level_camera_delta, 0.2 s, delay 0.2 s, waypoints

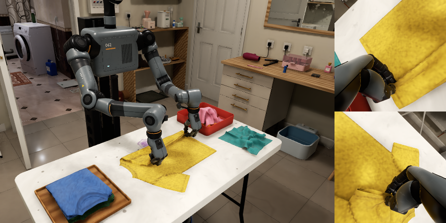R -37 689 943, -36 85 38, 59 53 -61, 0, tips 17 41 122, 24 56 124, 6 53 123, -14 43 56. L 131 704 1208, -37 84 39, -58 -54 61, 0, tips 17 -42 121, 24 -57 123, 6 -55 123, -14 -43 56. Base. Camera 735, 2 43 90, 100 -4 0

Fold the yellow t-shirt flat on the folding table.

R505515495501501502500t501510496i499492497m500497499r500500500 L502504498503500503500t501492497i500505498m500503499r500501501 B500500500
